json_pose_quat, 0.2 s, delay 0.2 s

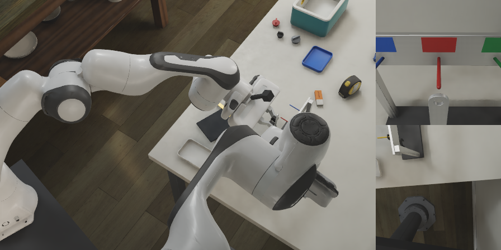R 566 -309 369, 8 10 -99, 10 -99 -9, 80. L 788 -87 130, 19 -90 -39, -98 -20 0, 11. Camera 135 -540 1347, 32 43 -84, 73 -68 -7
{"right": {"position": [0.566, -0.309, 0.369], "rotation": [0.047, -0.997, -0.048, -0.043], "gripper": 0.080}, "left": {"position": [0.788, -0.087, 0.130], "rotation": [0.350, 0.646, -0.525, 0.429], "gripper": 0.011}}

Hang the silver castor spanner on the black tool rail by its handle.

{"right": {"position": [0.566, -0.308, 0.369]}, "left": {"position": [0.789, -0.095, 0.130], "gripper": 0.000}}
